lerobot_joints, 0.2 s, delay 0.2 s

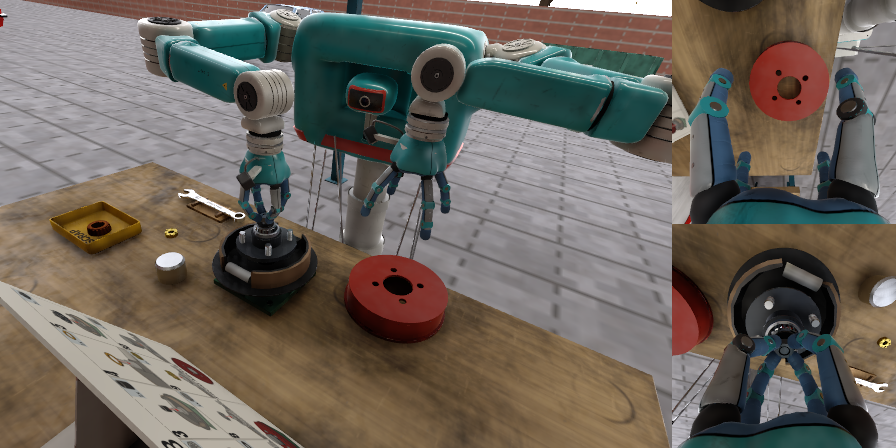R joints 82 32 -77 96 85 -85 -161, 426 -59 160, 0 -1 -100, -47 -88 0, 15, tips 0 -13 122, 14 0 122, 0 15 122, -14 0 122. L joints 74 56 -63 125 -89 94 -58, 359 181 220, -1 0 -100, -78 -63 1, 126, tips 0 73 123, 72 0 123, 0 -72 123, -73 0 123. Torso joints 492. Base. Camera 872 271 488, -78 -33 -53, -44 89 9
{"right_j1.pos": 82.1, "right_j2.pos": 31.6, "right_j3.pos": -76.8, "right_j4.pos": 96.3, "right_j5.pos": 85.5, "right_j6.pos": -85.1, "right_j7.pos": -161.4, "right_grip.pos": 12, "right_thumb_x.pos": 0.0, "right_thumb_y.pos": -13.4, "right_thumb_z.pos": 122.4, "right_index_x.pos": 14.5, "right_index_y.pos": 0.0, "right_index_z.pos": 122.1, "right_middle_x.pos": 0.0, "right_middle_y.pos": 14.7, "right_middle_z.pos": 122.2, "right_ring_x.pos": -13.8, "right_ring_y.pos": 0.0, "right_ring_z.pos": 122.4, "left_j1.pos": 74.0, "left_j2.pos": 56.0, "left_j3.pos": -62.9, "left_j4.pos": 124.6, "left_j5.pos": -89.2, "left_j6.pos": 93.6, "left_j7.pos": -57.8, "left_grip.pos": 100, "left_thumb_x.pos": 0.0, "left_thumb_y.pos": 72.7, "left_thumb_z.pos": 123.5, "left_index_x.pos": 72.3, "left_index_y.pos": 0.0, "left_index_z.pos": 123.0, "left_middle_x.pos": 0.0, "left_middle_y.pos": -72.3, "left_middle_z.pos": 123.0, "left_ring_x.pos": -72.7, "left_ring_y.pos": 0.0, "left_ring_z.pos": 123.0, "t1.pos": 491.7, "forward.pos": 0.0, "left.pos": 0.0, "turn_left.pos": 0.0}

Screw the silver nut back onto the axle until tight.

{"right_j1.pos": 80.6, "right_j2.pos": 31.4, "right_j3.pos": -75.8, "right_j4.pos": 96.2, "right_j5.pos": 84.4, "right_j6.pos": -85.7, "right_j7.pos": -133.3, "right_grip.pos": 0, "right_thumb_x.pos": 0.0, "right_thumb_y.pos": -3.4, "right_thumb_z.pos": 116.9, "right_index_x.pos": 0.5, "right_index_y.pos": 0.0, "right_index_z.pos": 114.7, "right_middle_x.pos": 0.0, "right_middle_y.pos": 0.0, "right_middle_z.pos": 114.4, "right_ring_x.pos": 1.2, "right_ring_y.pos": 0.0, "right_ring_z.pos": 114.1, "left_j1.pos": 74.0, "left_j2.pos": 56.0, "left_j3.pos": -62.9, "left_j4.pos": 124.5, "left_j5.pos": -89.2, "left_j6.pos": 93.6, "left_j7.pos": -57.8, "left_grip.pos": 100, "left_thumb_x.pos": 0.0, "left_thumb_y.pos": 72.6, "left_thumb_z.pos": 123.5, "left_index_x.pos": 72.4, "left_index_y.pos": 0.0, "left_index_z.pos": 123.6, "left_middle_x.pos": 0.0, "left_middle_y.pos": -72.4, "left_middle_z.pos": 123.6, "left_ring_x.pos": -72.8, "left_ring_y.pos": 0.0, "left_ring_z.pos": 123.6, "t1.pos": 491.6, "forward.pos": 0.1, "left.pos": 0.0, "turn_left.pos": 0.0}
